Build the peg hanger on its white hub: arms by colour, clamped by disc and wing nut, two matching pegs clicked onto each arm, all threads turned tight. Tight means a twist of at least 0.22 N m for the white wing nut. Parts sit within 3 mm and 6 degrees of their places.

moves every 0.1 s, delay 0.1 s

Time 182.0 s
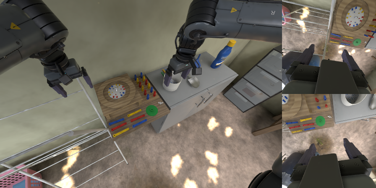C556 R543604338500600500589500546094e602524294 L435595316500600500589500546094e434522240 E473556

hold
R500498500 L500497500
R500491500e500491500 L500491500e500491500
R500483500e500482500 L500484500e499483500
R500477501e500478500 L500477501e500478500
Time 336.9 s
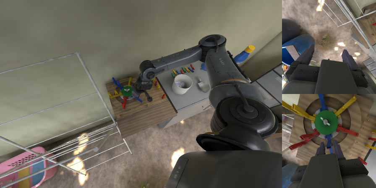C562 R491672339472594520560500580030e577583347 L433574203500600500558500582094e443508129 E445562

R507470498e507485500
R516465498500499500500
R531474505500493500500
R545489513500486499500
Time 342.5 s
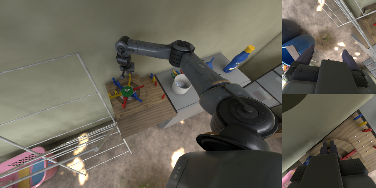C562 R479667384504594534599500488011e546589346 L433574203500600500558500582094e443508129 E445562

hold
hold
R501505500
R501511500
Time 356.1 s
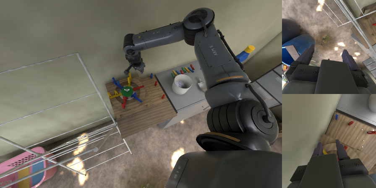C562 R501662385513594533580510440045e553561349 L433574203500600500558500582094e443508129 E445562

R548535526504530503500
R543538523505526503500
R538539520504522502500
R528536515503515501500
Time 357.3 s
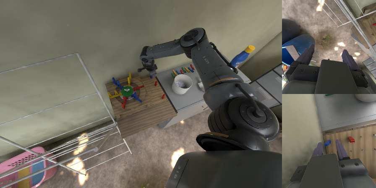C562 R528690399525592530536520409045e558578349 L433574203500600500558500582094e443508129 E445562

R499521503
R497519503
R499513503
R500507502500499500460
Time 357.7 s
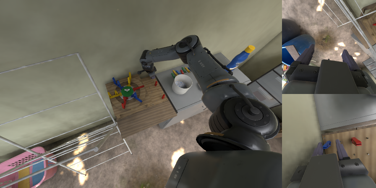C562 R527699401525592530537519409045e555585348 L433574203500600500558500582094e443508129 E445562

R500503501500500500460
R499501500500500500460
hold
hold
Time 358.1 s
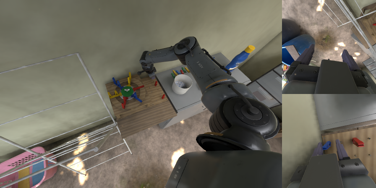C562 R527700401525592530538519409039e554586348 L433574203500600500558500582094e443508129 E445562

R501500500500500500469
hold
hold
R500501499
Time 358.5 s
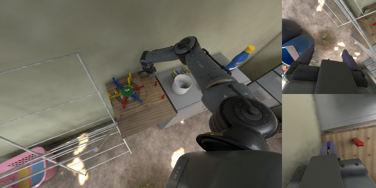C562 R527700401525592530538520410011e554586348 L433574203500600500558500582094e443508129 E445562

R501495498
R501488495
R501479488
R500473479500501500500
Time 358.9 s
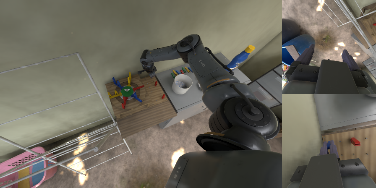C562 R527696399525592530538519410011e556584348 L433574203500600500558500582094e443508129 E445562

R498469466500507500500
R496468456499516500500
R495472457498531500500e492490501
R495478462497545499500e477489500
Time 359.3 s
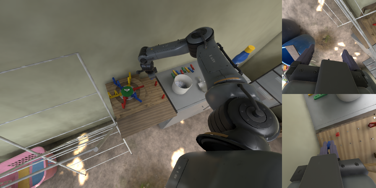C562 R526683384529592525522520404011e564577349 L433574203500600500558500582094e443508129 E445562

R494481466497551499500e472486500
R494483469497552500500e479482500
R494485471497552501500e491484500
R493486473497553501500e503491501
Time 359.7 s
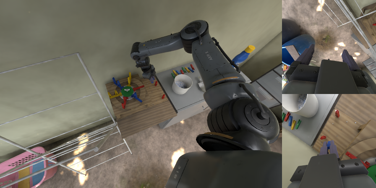C562 R524674369536593496450516415011e555571349 L433574203500600500558500582094e443508129 E445562

R491487475498553502500e517496501
R490487476498553502500e527495502
R490488476498552502500e536498500
R489488478499552503500e547501497
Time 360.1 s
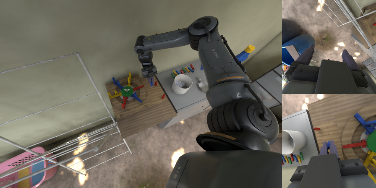C562 R520668358519593470404512476011e561567350 L433574203500600500558500582094e443508129 E445562

R488489479500552503500
R487488480500552503500
R487489481501552502500
R488489483501552502500
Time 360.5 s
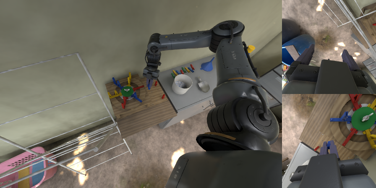C562 R515663349489594467414508551011e583569347 L433574203500600500558500582094e443508129 E445562

R487489483502552502500
R488489482502552501500
R487490481502552501500
R486493481502551501500
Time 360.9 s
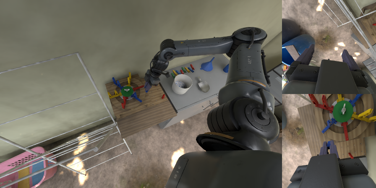C562 R509659341469594488476504597011e600571340 L433574203500600500558500582094e443508129 E445562

R485501482502549500500
R485510486502545500500
R489517494501536500500e463500515
R495521500501526500500
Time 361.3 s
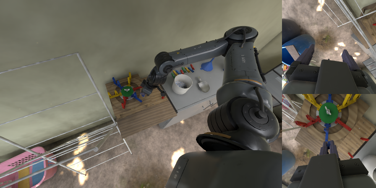C562 R503660334469594514544501590011e595572343 L433574203500600500558500582094e443508129 E445562

R499518503501515500500
R501513501
R501506500
hold
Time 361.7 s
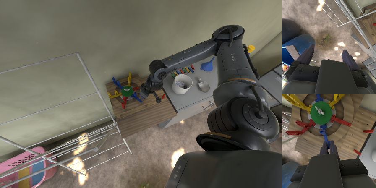C562 R503667335472594521560500580011e586572346 L433574203500600500558500582094e443508129 E445562

hold
hold
R496502496
R492504492
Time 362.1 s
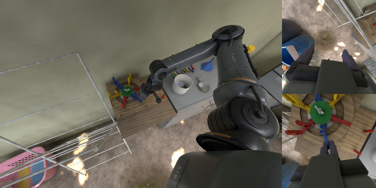C562 R502667335472594521560500580011e586573346 L433574203500600500558500582094e443508129 E445562

R492505492
R495505495
R499506498
R500508499
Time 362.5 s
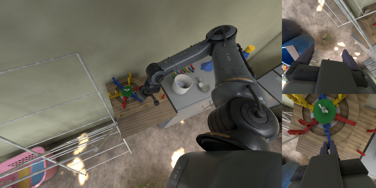C562 R500670332472594521560500580011e581573347 L433574203500600500558500582094e443508129 E445562

R500512500
R500515500
R500513500500501500500
hold
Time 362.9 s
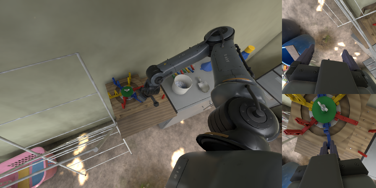C562 R500673332472594521560500580011e580575347 L433574204500600500558500582094e443508129 E445562

hold
R500504499
R500498499
R500497500
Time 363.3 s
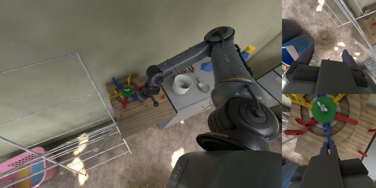C562 R500672332472594521560500580011e580575347 L433574203500600500558500582094e443508129 E445562

R500497500
hold
hold
R500501500
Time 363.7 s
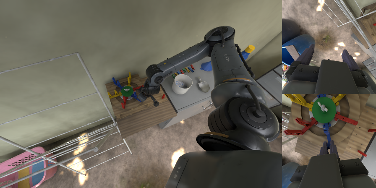C562 R500672332473594521560500580011e580575347 L433574203500600500558500582094e443508129 E445562

R500502500500500500519
hold
hold
R500500500
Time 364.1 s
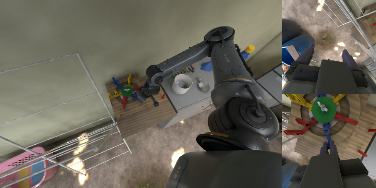C562 R500672332473594521560500580011e580575347 L433574203500600500558500582094e443508129 E445562

hold
hold
R500499500
R501490499
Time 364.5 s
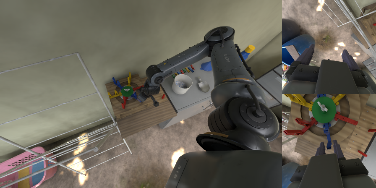C562 R500672332473594521560500580030e580575347 L433574203500600500558500582094e443508129 E445562

R502480498
R509469497
R519465495500497500500
R537482498500488499500
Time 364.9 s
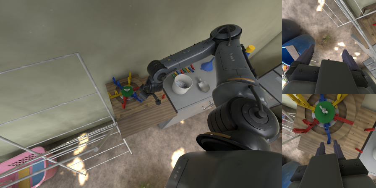C562 R502662331472594521560500580030e584572346 L433574203500600500558500582094e443508129 E445562

R551503503499479499500
R550517507499473500500
R543523510500470500500e554502460
R539528514501468500500
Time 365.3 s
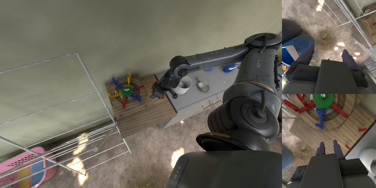C562 R522664332468594510531500595030e611572333 L433574203500600500558500582094e443508129 E445562

R539533517500465501500
R539536519500465500500
R535535522501469500500
R527531522501476500500
